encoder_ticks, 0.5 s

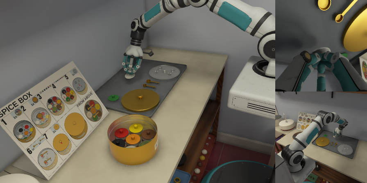R joints 8 57 66 27 59 -103, 751 5 82, 7 38 -92, 15 91 39, 7, tips 0 -8 146, 9 0 147, 7 10 146, -8 11 145, -11 -3 148. Torso joints 658. Base. Camera 1 960 708, 51 -68 -53, -83 -55 -9
2137,2698,2799,2357,2717,877,7,0,-8,146,9,0,147,7,10,146,-8,11,145,-11,-3,148,658,0,0,2048

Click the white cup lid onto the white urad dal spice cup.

2048,2556,3004,2380,2663,844,0,0,-2,142,-3,1,140,1,2,141,-6,7,142,3,-1,139,658,0,0,2048
